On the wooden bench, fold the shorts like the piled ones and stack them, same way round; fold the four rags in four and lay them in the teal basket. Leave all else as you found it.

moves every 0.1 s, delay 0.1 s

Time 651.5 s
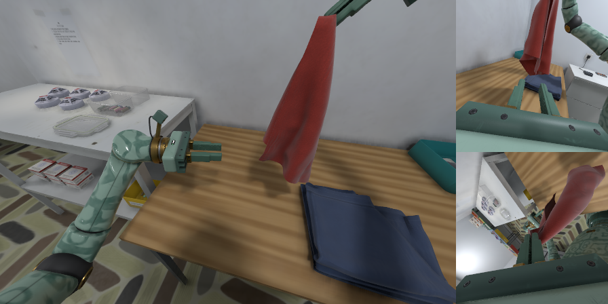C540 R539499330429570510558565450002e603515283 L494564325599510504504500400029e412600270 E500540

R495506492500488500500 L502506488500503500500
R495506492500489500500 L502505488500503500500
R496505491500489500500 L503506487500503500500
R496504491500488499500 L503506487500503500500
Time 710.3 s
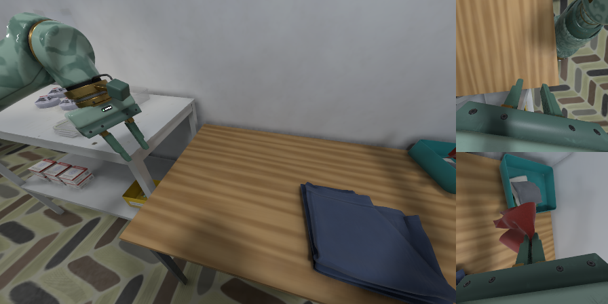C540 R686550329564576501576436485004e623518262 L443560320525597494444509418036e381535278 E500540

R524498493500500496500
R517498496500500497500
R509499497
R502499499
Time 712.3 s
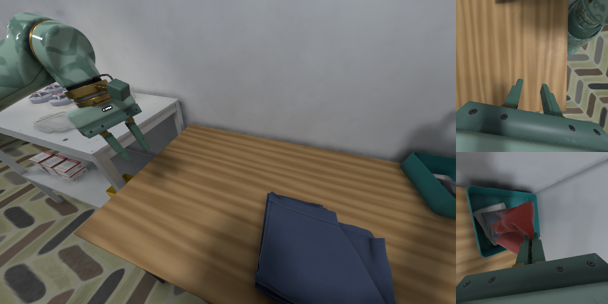C540 R694550328567574501574434485004e621519263 L443560320525597494444509418036e379535278 E500540

hold
hold
hold
hold
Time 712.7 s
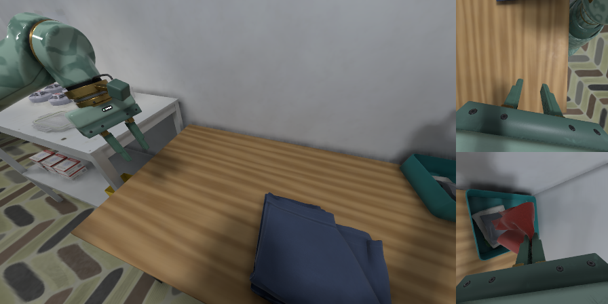C540 R694549328567574501573434485004e624519263 L443561320525597494444509418036e381535278 E500540

hold
hold
hold
E492500
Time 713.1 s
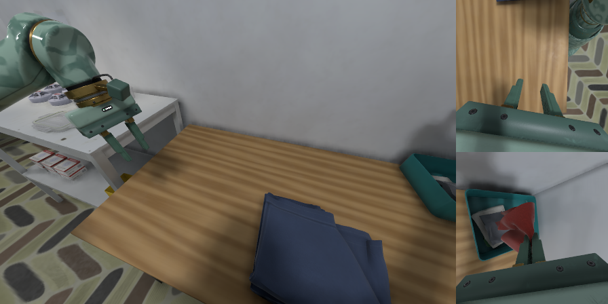C540 R694550328567574501573434485004e623519263 L443560320525597494444509418036e381535278 E500540

E470501
E438503
E405504
E380505
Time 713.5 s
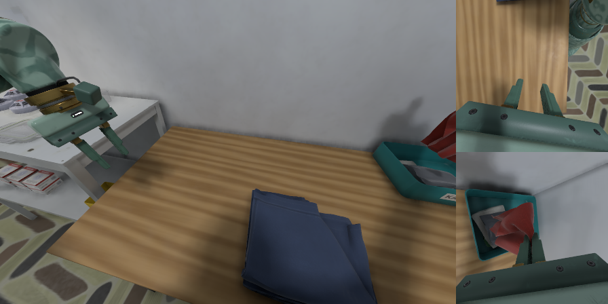C540 R676550357566574511575434497004e616519282 L430560311525597498457509410036e374535259 E491540

E369505
E373505
E391504
E423503
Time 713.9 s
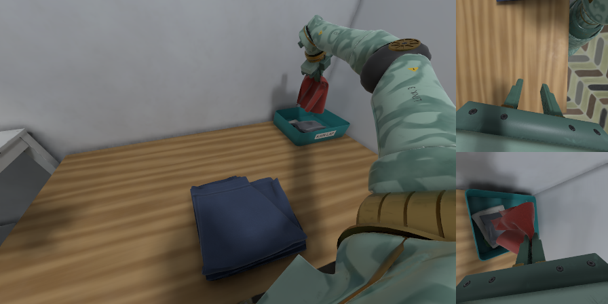C542 R583549431551574544566434536004e571519336 L397560263523597511510509401036e377534191 E460542

hold
hold
hold
hold
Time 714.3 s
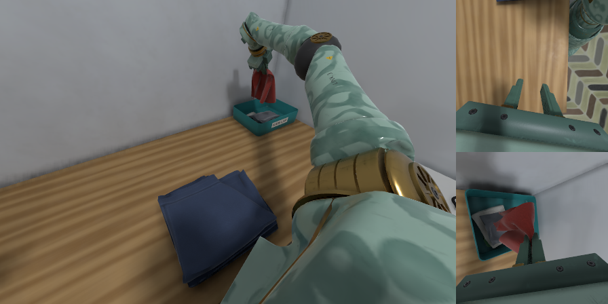C542 R541549444541574553557434548004e548519349 L392560242520597516530509405036e387534167 E448542

hold
hold
hold
hold
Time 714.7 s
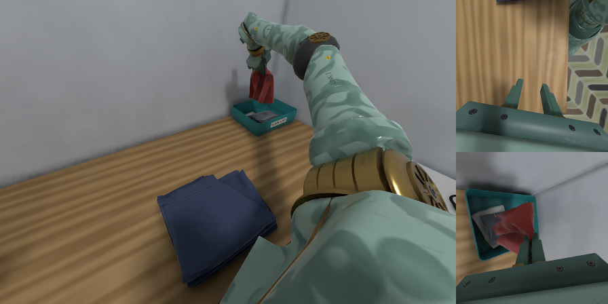C542 R541549444540574554557434549004e548519349 L392560242520597516530509405036e387534167 E448542

hold
hold
hold
hold
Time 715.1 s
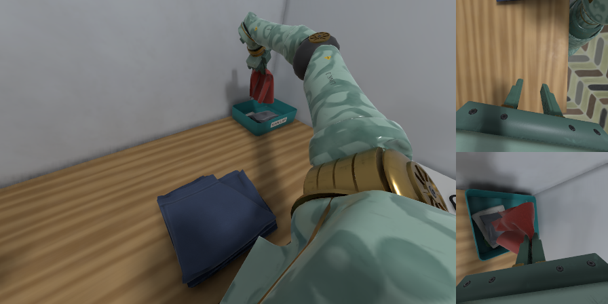C542 R541549444540574554557434549004e548519349 L392560242520597516530509405036e387534167 E448542

hold
hold
hold
hold
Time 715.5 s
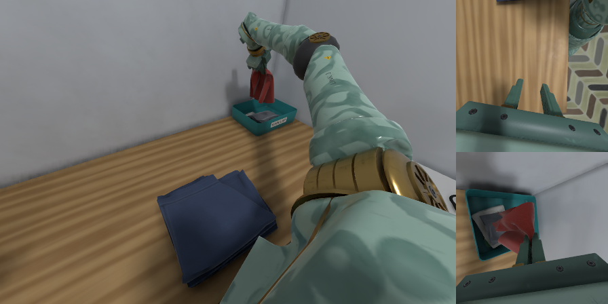C542 R541549444540574554557434549004e548519349 L392560242520597516530509405036e387534167 E448542

hold
hold
hold
hold
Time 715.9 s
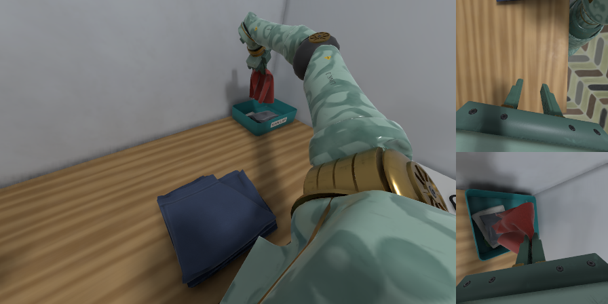C542 R541549444540574554557434549004e548519349 L392560242520597516530509405036e387534167 E448542

hold
hold
hold
hold
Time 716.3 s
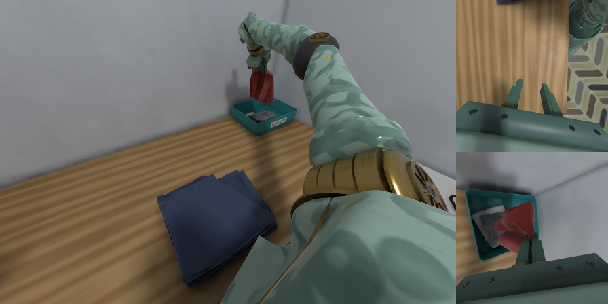C542 R541549444540574554557434549004e548519349 L392560242520597516530509405036e387534167 E448542

hold
hold
hold
hold
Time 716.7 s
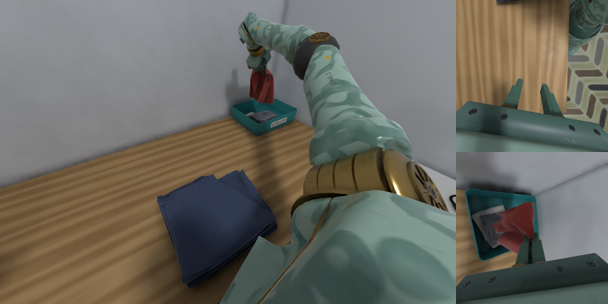C542 R541549444540574554557434549004e548519349 L392560242520597516530509405036e387534167 E448542

hold
hold
R504500502501500499500
R508501504503500498500
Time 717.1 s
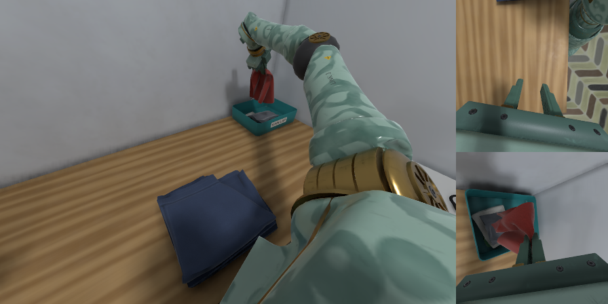C542 R541549444541574554557434549004e548519349 L392560242520597516530509405036e387534167 E448542

R513503507505501497500
R516504509506501497500e508509502
R518504510506501496500e508512502
R517503511506501496500e506510500
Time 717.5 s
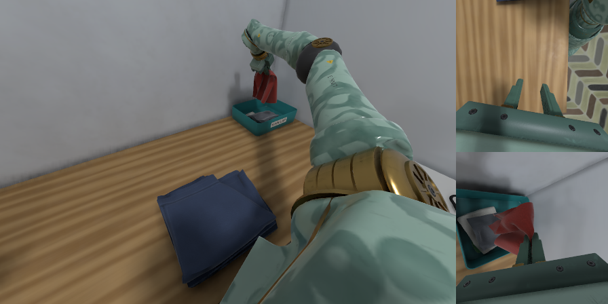C542 R548551448545567559554427542004e551522349 L392560242520597516530509405036e387534167 E448542

R518504511507501496500e505507501
R517504510507501497500
R517504510506501497500
R517503510506501496500
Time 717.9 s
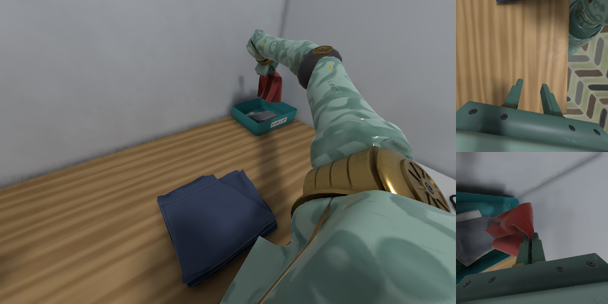C542 R554552452549560563551421534004e553524349 L392560242520597516530509405036e387534167 E448542

R518503510507501496500
R517503510507501496500
R518503511506501496500
R517503511506501496500
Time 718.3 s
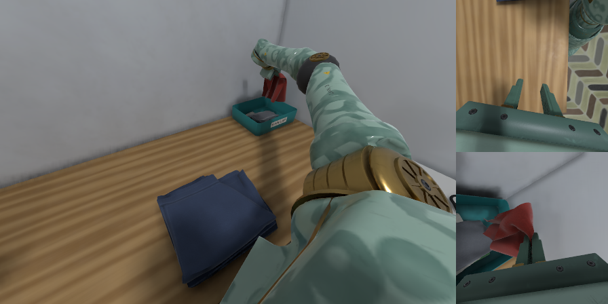C542 R562554457554550568546415526004e553528350 L392560242520597516530509405036e387534167 E448542

R513503508505501497500
R509502505504500498500
R505500503
hold
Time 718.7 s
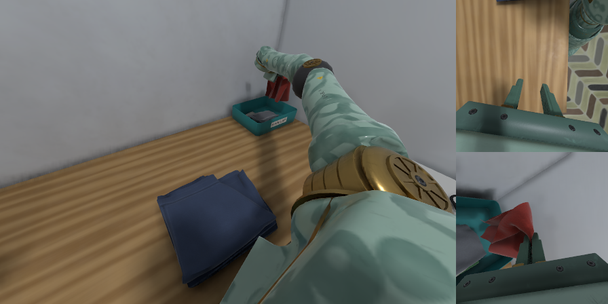C542 R567556460557543570543412520004e551531351 L392560242520597516530509405036e387534167 E448542

hold
R500499499
hold
hold
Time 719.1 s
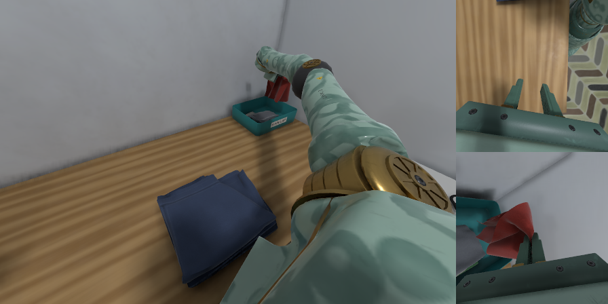C542 R567556460556543570543412520004e551531351 L392560242520597516530509405036e387534167 E448542

hold
hold
hold
hold
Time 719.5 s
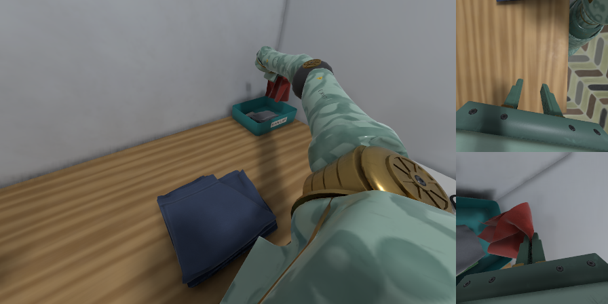C542 R567556460556543570543412520004e551531351 L392560242520597516530509405036e387534167 E448542

hold
hold
hold
hold
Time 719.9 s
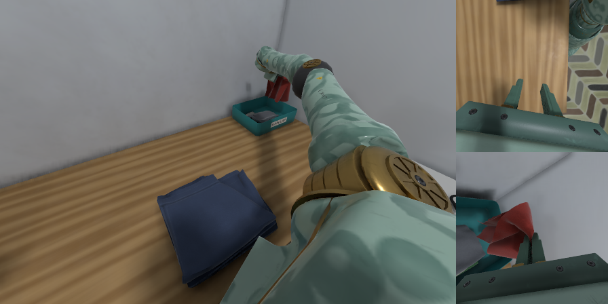C542 R567556460556543570543412520004e551531351 L392560242520597516530509405036e387534167 E448542

hold
R502503501501499500500
R504506503501498499500
R507510504501497499500
R508514505501496499500
